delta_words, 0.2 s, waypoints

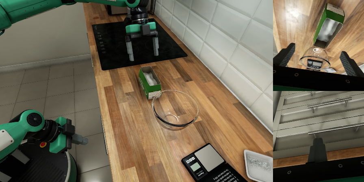R -192 561 270, 56 81 16, -28 1 96, 0. L 37 363 552, 15 89 -44, 90 6 43, 104. Camera 680, 1 72 69, 100 -1 0

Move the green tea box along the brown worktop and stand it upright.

R right 0 open 1 L right 19 down 30 near 7 tipnear 4 cw 6 tipright 4 close 1
